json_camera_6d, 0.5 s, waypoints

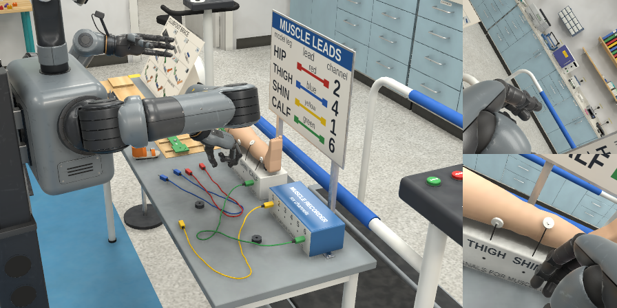R -26 22 1813, 2 78 62, 98 -13 13, 28, tips 17 24 124, 26 69 125, 6 69 124, -13 40 67. L -213 -328 1849, 91 21 -36, -40 21 -89, 96, tips 17 13 122, 29 -106 123, 6 -107 125, -18 -107 121. Base. Camera 941, 0 -89 -46
{"right": {"position": [-0.026, 0.022, 1.813], "rotation": [-0.183, -0.607, 0.773, 0.983, -0.132, 0.129], "gripper": 0.028, "thumb": [0.017, 0.024, 0.124], "index": [0.026, 0.069, 0.125], "middle": [0.006, 0.069, 0.124], "ring": [-0.013, 0.040, 0.067]}, "left": {"position": [-0.213, -0.328, 1.849], "rotation": [0.111, -0.954, -0.280, -0.402, 0.214, -0.890], "gripper": 0.096, "thumb": [0.017, 0.013, 0.122], "index": [0.029, -0.106, 0.123], "middle": [0.006, -0.107, 0.125], "ring": [-0.018, -0.107, 0.121]}, "base": [0.000, 0.000, 0.000]}

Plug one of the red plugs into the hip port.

{"right": {"position": [-0.026, 0.022, 1.813], "rotation": [-0.182, -0.607, 0.773, 0.983, -0.132, 0.128], "gripper": 0.029, "thumb": [0.017, 0.024, 0.124], "index": [0.025, 0.068, 0.125], "middle": [0.006, 0.069, 0.124], "ring": [-0.013, 0.040, 0.067]}, "left": {"position": [-0.214, -0.328, 1.848], "rotation": [0.110, -0.954, -0.280, -0.402, 0.214, -0.890], "gripper": 0.096, "thumb": [0.017, 0.013, 0.122], "index": [0.029, -0.106, 0.124], "middle": [0.006, -0.107, 0.125], "ring": [-0.018, -0.107, 0.121]}, "base": [0.000, 0.000, 0.219]}
